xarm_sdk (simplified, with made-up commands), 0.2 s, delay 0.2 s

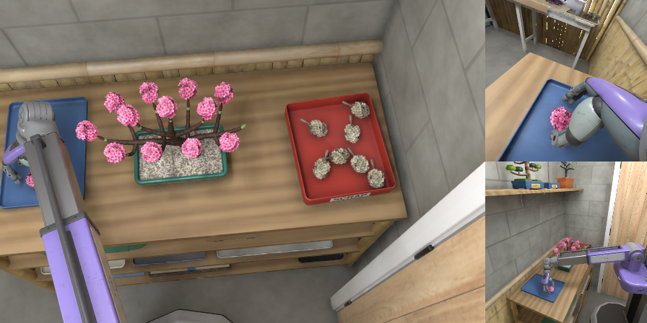R 690 134 784, -37 0 -93, 37 92 -15, 61, tips 15 7 122, 24 82 123, 7 83 123, -8 28 68, -17 31 60. Base. Camera 9 -212 2053, 36 -15 -92, -39 -92 0
arm.set_servo_cartesian([690.4, 134.1, 783.9, -171.0, -19.8, 155.0])
arm.set_gripper_position(554)
arm.move_thumb(14.9, 6.9, 122.2)
arm.move_index(23.8, 81.8, 123.2)
arm.move_middle(6.6, 83.4, 122.9)
arm.move_ring(-7.9, 27.9, 68.5)
arm.move_little(-17.5, 31.2, 59.5)
base.move(0.0, 0.0, 0.0)

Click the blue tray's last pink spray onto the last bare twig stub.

arm.set_servo_cartesian([696.1, 136.4, 822.1, -161.9, -15.8, 135.2])
arm.set_gripper_position(649)
arm.move_thumb(14.8, 4.0, 122.2)
arm.move_index(23.8, 89.6, 123.1)
arm.move_middle(6.6, 89.9, 123.2)
arm.move_ring(-8.6, 31.0, 76.7)
arm.move_little(-17.5, 32.1, 69.2)
base.move(-0.1, 0.0, 0.0)
